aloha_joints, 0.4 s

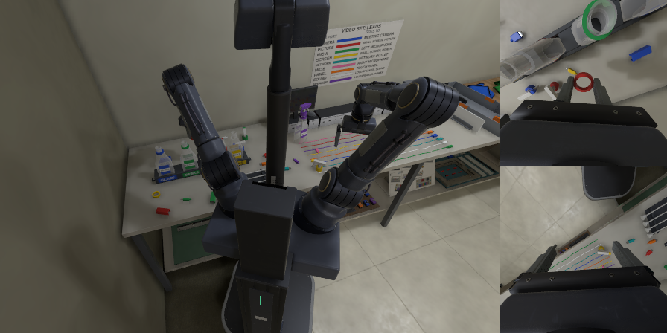R joints -3 -1 1 118 -22 66 13, 332 -251 319, 0 0 -100, 0 100 0, 110. L joints 29 33 -8 84 -15 51 -27, 442 498 169, 1 1 -100, -1 100 1, 37. Torso joints 578. Base. Camera -536 -69 970, 70 20 -69, 24 -97 -3
[0.508, 0.580, -0.145, 1.469, -0.263, 0.895, -0.472, 0.34, -0.047, -0.019, 0.021, 2.059, -0.385, 1.155, 0.235, 1.00, 0.578, 0.000, 0.000, 0.000]

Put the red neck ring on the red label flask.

[0.265, 0.366, -0.249, 1.638, -0.269, 0.989, 0.070, 0.25, -0.047, -0.020, 0.020, 2.060, -0.384, 1.155, 0.234, 1.00, 0.578, 0.000, 0.000, 0.000]
